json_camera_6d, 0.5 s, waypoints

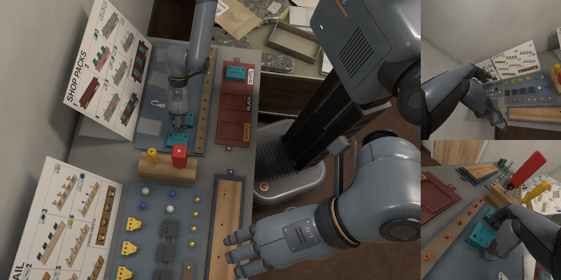R -100 -86 1163, -5 38 92, -5 92 -38, 68, tips 16 5 124, 27 89 125, 6 89 125, -13 40 66. L 89 155 525, -6 36 93, 94 -30 17, 96, tips 17 13 122, 29 -106 123, 6 -107 125, -18 -107 121. Base. Camera 1097, 6 -36 -93
{"right": {"position": [-0.100, -0.086, 1.163], "rotation": [0.997, 0.070, 0.030, -0.054, 0.921, -0.385], "gripper": 0.068, "thumb": [0.016, 0.005, 0.124], "index": [0.027, 0.089, 0.125], "middle": [0.006, 0.089, 0.125], "ring": [-0.013, 0.040, 0.066]}, "left": {"position": [0.089, 0.155, 0.525], "rotation": [-0.341, -0.884, 0.319, 0.939, -0.300, 0.171], "gripper": 0.096, "thumb": [0.017, 0.013, 0.122], "index": [0.029, -0.106, 0.123], "middle": [0.006, -0.107, 0.125], "ring": [-0.018, -0.107, 0.121]}, "base": [0.000, 0.000, 0.000]}

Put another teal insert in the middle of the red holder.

{"right": {"position": [-0.101, -0.078, 1.183], "rotation": [0.997, 0.073, 0.028, -0.056, 0.920, -0.388], "gripper": 0.066, "thumb": [0.016, 0.005, 0.124], "index": [0.028, 0.089, 0.125], "middle": [0.006, 0.087, 0.125], "ring": [-0.013, 0.040, 0.066]}, "left": {"position": [0.089, 0.155, 0.525], "rotation": [-0.341, -0.884, 0.319, 0.939, -0.300, 0.171], "gripper": 0.096, "thumb": [0.017, 0.013, 0.122], "index": [0.029, -0.106, 0.123], "middle": [0.006, -0.107, 0.125], "ring": [-0.018, -0.107, 0.121]}, "base": [0.000, 0.000, 0.000]}
